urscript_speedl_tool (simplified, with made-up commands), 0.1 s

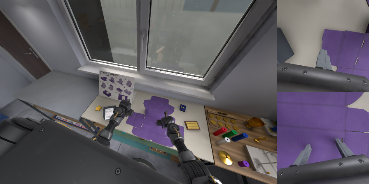R 214 847 358, 0 95 32, 100 0 0, 75. L -96 805 428, 2 99 14, 93 3 -38, 0. Base. Camera 864, 0 74 67, 100 0 0

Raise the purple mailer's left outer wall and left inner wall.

right: speedl(in_tool([0.000, 0.000, 0.000, 0.00, 0.00, 0.00]), a=5)
right: rq_move(81)
left: speedl(in_tool([0.011, -0.039, 0.104, 0.00, -0.33, -0.03]), a=5)
left: rq_move(255)
set_base([0.000, 0.000, 0.00])
